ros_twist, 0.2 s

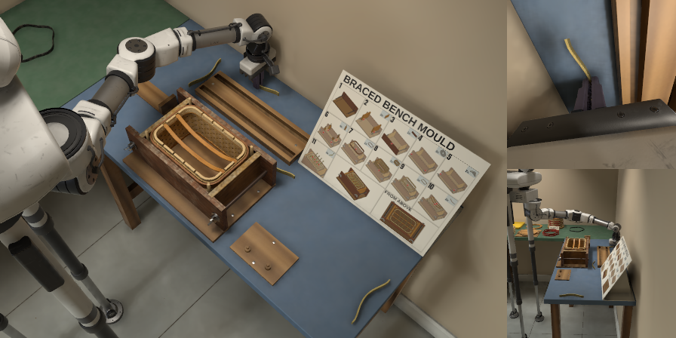R 864 219 15, 0 0 -100, -98 -21 0, 3. Base. Camera 219 -701 1264, 30 45 -84, 82 -57 -1

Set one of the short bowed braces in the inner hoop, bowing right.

twist: {linear: {x: 0.000, y: 0.000, z: 0.080}, angular: {x: 0.00, y: 0.00, z: 0.00}}
gripper: {position: 0.000}
cmd_vel: {linear: {x: 0.000, y: 0.000}, angular: {z: 0.00}}
